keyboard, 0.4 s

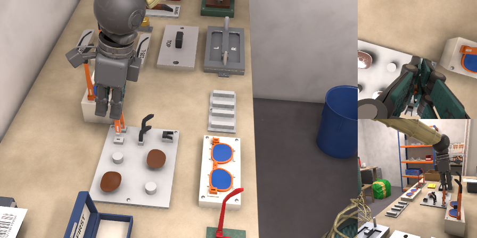R -131 577 639, -17 99 1, 10 1 100, 3. Camera 684, 1 69 73, 100 -2 0

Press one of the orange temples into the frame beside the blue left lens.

> d41 r38 s38 x3
